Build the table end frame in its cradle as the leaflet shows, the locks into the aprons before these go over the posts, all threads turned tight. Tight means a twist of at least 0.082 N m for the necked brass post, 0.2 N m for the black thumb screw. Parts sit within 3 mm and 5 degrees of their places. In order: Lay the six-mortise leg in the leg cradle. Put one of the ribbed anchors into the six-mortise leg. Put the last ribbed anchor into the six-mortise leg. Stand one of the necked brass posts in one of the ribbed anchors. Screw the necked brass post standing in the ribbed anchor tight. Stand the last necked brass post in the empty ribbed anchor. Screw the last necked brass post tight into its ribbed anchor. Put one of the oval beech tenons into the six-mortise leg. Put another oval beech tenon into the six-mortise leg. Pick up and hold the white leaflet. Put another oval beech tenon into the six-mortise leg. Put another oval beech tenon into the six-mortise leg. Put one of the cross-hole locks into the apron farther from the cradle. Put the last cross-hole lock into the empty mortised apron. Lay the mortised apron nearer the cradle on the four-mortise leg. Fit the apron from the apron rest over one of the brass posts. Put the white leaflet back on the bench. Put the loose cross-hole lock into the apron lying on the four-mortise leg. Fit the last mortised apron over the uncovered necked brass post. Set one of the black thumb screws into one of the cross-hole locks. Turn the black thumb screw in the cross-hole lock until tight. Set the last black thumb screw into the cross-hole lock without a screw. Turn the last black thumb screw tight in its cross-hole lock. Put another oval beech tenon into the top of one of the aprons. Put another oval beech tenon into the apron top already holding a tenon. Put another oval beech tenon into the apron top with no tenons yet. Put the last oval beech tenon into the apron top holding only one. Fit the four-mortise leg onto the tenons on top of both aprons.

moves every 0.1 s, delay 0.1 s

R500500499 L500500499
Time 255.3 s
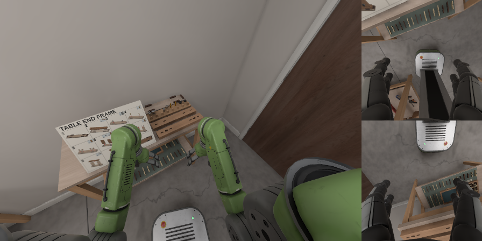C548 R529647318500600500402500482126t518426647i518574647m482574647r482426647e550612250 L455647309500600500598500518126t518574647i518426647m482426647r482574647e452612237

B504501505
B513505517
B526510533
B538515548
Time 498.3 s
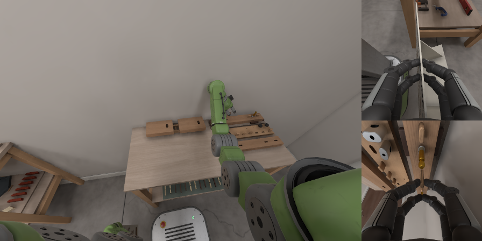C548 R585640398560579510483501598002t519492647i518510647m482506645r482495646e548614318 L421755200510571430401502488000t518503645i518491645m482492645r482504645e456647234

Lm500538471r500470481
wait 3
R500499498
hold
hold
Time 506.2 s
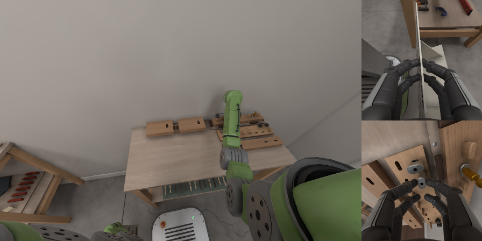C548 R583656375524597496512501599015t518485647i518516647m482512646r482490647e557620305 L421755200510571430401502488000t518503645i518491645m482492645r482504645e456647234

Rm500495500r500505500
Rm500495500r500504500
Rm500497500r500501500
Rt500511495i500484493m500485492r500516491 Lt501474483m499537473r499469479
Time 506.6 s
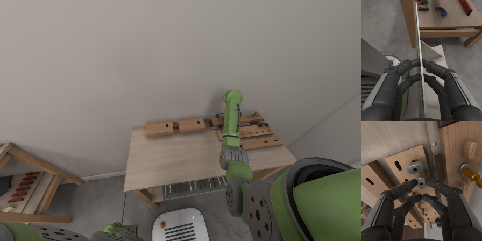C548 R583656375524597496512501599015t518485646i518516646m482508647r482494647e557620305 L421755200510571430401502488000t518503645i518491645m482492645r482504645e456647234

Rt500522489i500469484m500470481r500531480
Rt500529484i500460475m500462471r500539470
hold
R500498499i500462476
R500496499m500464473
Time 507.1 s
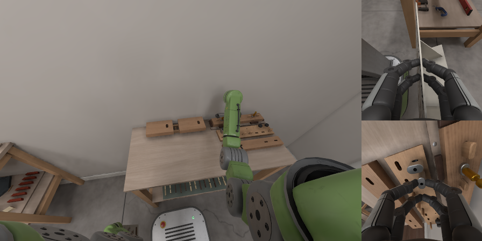C548 R583656375524597496512501599009t518488645i518513645m482505645r482496646e557620305 L420755200510571430401502488000t519503645i518491645m482492645r482504645e456647234

R500493499
R500490499
R499484502500494495500e495489500 Le501500499
R498477508500483487500
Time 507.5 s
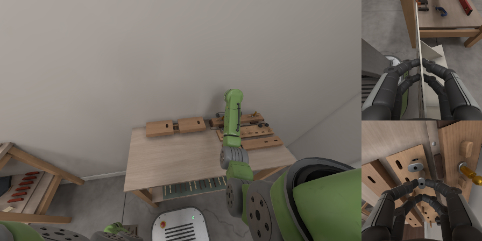C548 R583654375524597496512501599009t518488645i518513645m482505645r482496646e557619306 L421755200510571430401502488000t519503645i518491645m482492645r482504645e456647234

R488474516501473481500
R475473523501465479500
R460479525500464485500
R447486522498469495500
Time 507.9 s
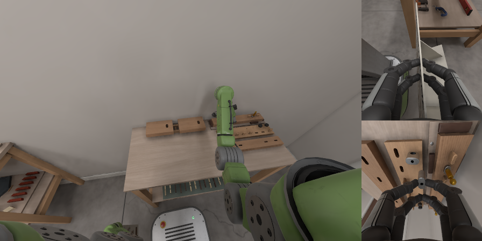C548 R579644382545589510478501597009t518488645i518513645m482505645r482496646e550618305 L420755200510571430401501488000t519503645i518491645m482492645r482504645e456647234

R440492515497475504500
R438497507495480510500
R437499501494484513500
R436499498493485513500
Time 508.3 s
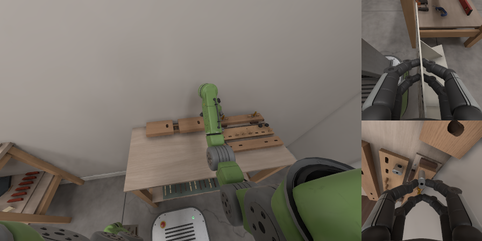C548 R556641389538590522443504582009t518488645i518513645m482505645r482496646e542616305 L421755200510571430401502488000t519503645i518491645m482492645r482504645e456647234

R436500495494484511500
R435500493495482508500
R435500492496479505500
R436500493498475502500
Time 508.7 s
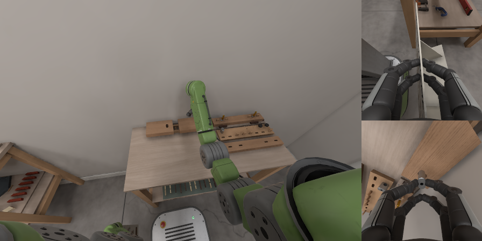C548 R528641387520596521425501566009t518488645i518513645m482505645r482496646e534613307 L421755200510571430401502488000t519503645i518491645m482492645r482504645e456647234

R436500495500471499500
R435499496501469498500
R436501496501468499500e476494499
R438501497500467501500e479492501
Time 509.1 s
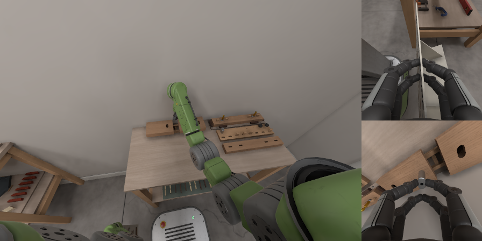C548 R501641385512596525405504532009t518488645i518513645m482505645r482496646e524612306 L421755200510571430401502488000t519503645i518491645m482492645r482504645e456647234

R448504497498472503500e483492503
R464508497497481504500
R482509498498490503500
R495505499499496502500
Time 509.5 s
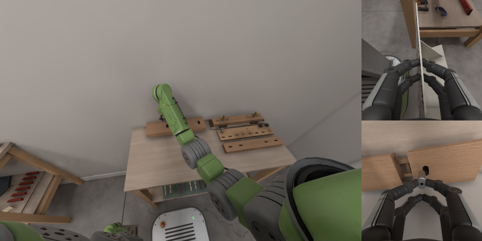C548 R479644384501597525400502494009t518488645i518513645m482505645r482496646e517609306 L421756200510571430401502488000t519503645i518491645m482492645r482504645e456647234

hold
hold
R502499499500500501500
hold
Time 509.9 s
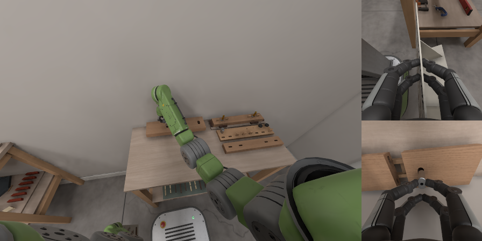C548 R477645384498597524400501490009t518488645i518513645m482505645r482496646e516609306 L421755200510571430401502488000t519503645i518491645m482492645r482504645e456647234

R501499499500498500500
R501500499500496500500
R502501499500494500500
R502502500500494500500
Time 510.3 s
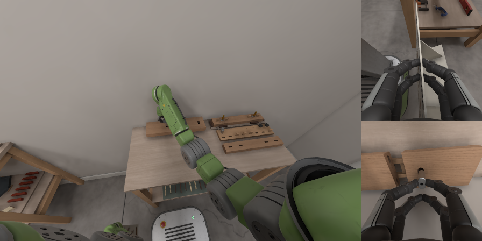C548 R477645384497597524401500488009t518488645i518513645m482505645r482496646e517609306 L421756200510571430401502488000t519503645i518491645m482492645r482504645e456647234

R502502500
R502504499
R501505499
R501506499
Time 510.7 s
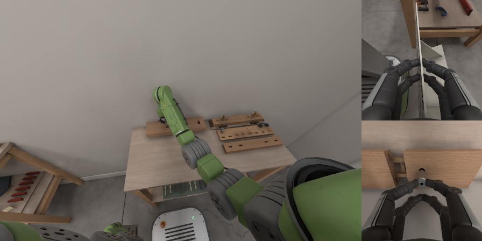C548 R478647384496597523402500482009t518488645i518513645m482505645r482496646e517610306 L421756200510571430401502488000t519503645i518491645m482492645r482504645e456647234

R501505499
R501506499
R501505499
hold
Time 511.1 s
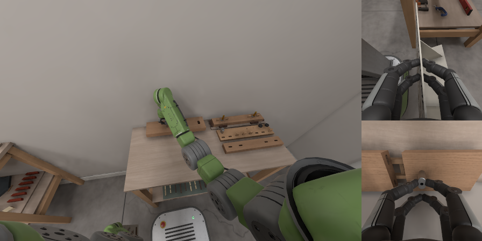C548 R478649384496597524402500482009t518488645i518513645m482505645r482496646e518611306 L421756200510571430401502488000t519503645i518491645m482492645r482504645e456647234

hold
R501499499500499500500
Lt499474483i500537473
hold
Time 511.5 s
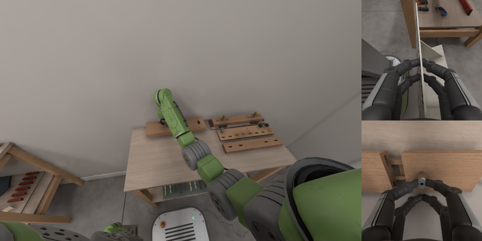C548 R477650384496597524402501482009t518488645i518513645m482505645r482496646e518611306 L421756200510571430401502488000t519503645i518491645m482492645r482504645e456647234

R501501499
R501505499
R501507499
R501506499
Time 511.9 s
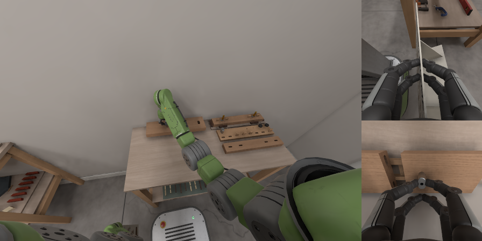C548 R477651384496597523402501482009t518488645i518513645m482505645r482496646e518612306 L421756200510571430401502488000t518503645i518491645m482492645r482504645e456647234

R502504498
R502501495
R502499492
R503499489
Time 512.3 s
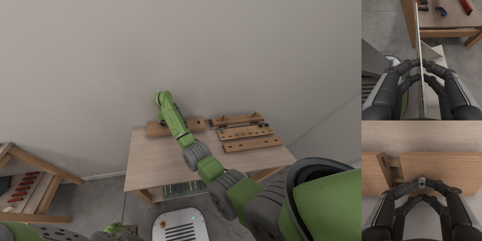C548 R478653383496597524402501482009t518488645i518513645m482505645r482496646e518613305 L421756200510571430401502488000t518503645i518491645m482492645r482504645e456647234

R503499489
R503499489
R502500490
R502500492
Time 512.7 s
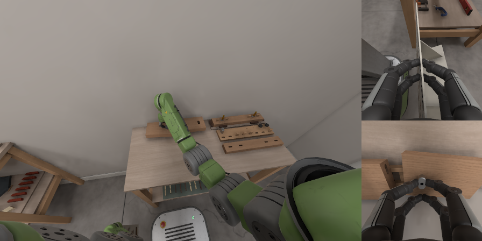C548 R478653379496597524402501482009t519488645i518513645m482505645r482496646e519615302 L421756200510571430401502488000t518503645i518491645m482492645r482504645e456647234

R501500494
hold
R501500498
hold
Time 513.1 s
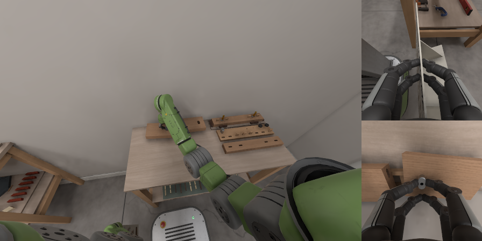C548 R479653378496597524402501482009t519488645i518513645m482505645r482496646e520616300 L421756200510571430401502488000t518503645i518491645m482492645r482504645e456647234

hold
Rt500514493i500479490m500480488r500521488
Rt500499500i500499500m500499500r500501500
Ri500501500m500501500r500499500
Rt500499500i500501500m500501500r500499500
Rt500499500i500502500m500501499r500499499
Rt500498500i500502500m500502499r500498499
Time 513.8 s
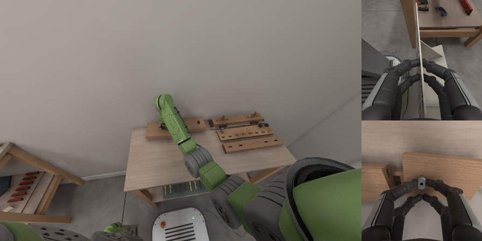C548 R479653377496597523402501482013t519486646i518515646m482508646r482494646e520616300 L421756200510571430401502488000t518503645i518491645m482492645r482504645e456647234

Rt500494500i500506500m500509500r500491500
Rt500492501i500507501m500510501r500488501
Rt500491501i500508501
Rt500493501i500507501
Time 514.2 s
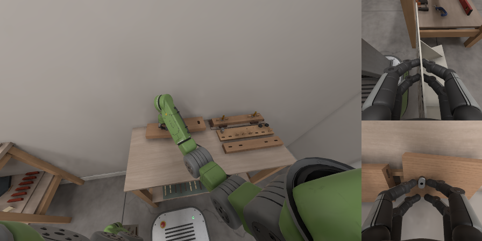C548 R479653377496597523402501482021t519481646i518518645m482514646r482487646e520616301 L421756200510571430401502488000t518503645i518491645m482492645r482504645e456647234

R501498500t500499501i500502501
R501495500t500503499i500496499m500495498r500505498
R501490500t500513496i500482494m500483493r500517493
R501486499t500521491i500471487m500472486r500528486
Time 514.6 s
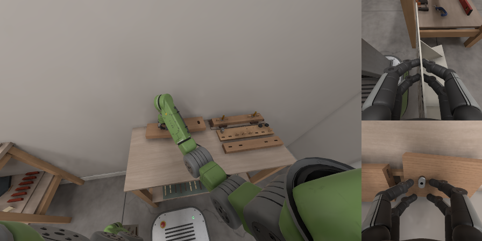C548 R479653377496597523402501481028t519478646i518522646m482518646r482482646e520616301 L421756200510571430401502488000t518503645i518491645m482492645r482504645e456647234

R501487499t500520492i500473487m500475487r500525486
Rt500494504i500508505m500510505r500490504
Rt500489506i500516508m500514506r500486506
Rr500487505
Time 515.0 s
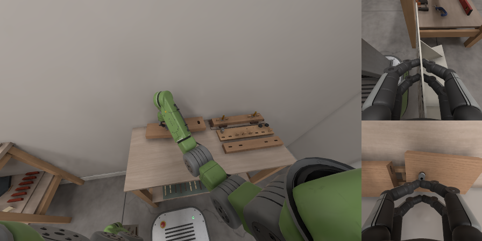C548 R479648377496597523402501481000t519491642i518504640m482506642r482494642e519614301 L421756200510571430401502488000t518503645i518491645m482492645r482504645e456647234

Rm500508502
R501499499t500499500
hold
R502499499
